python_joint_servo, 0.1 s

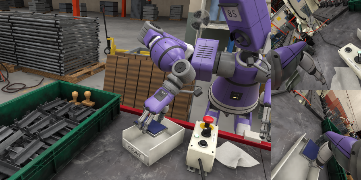R joints -9 129 44 118 68 -78 84, 547 -295 104, -8 -23 -97, 91 -40 2, 68, tips 15 6 125, 24 89 126, 6 89 125, -10 43 56. L joints 136 31 -72 116 68 -102 79, 520 39 191, 0 0 -100, -100 0 0, 96, tips 15 12 123, 21 -106 124, 4 -106 125, -13 -107 122. Torso joints 224. Camera 1133 -114 504, -84 -36 -40, -41 91 4
right.servo_j([-0.150, 2.246, 0.774, 2.054, 1.181, -1.355, 1.461])
right.gripper.move(0.068)
right.move_thumb(0.015, 0.006, 0.125)
right.move_index(0.024, 0.089, 0.126)
right.move_middle(0.006, 0.089, 0.125)
right.move_ring(-0.010, 0.043, 0.056)
left.servo_j([2.367, 0.535, -1.255, 2.030, 1.183, -1.788, 1.382])
left.gripper.move(0.096)
left.move_thumb(0.015, 0.012, 0.123)
left.move_index(0.021, -0.106, 0.124)
left.move_middle(0.004, -0.106, 0.125)
left.move_ring(-0.013, -0.107, 0.122)
torso.move(0.224)

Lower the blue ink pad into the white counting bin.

right.servo_j([-0.199, 2.265, 0.761, 2.054, 1.153, -1.335, 1.513])
right.gripper.move(0.054)
right.move_thumb(0.018, 0.051, 0.115)
right.move_index(0.022, 0.065, 0.123)
right.move_middle(0.005, 0.066, 0.120)
right.move_ring(-0.010, 0.042, 0.056)
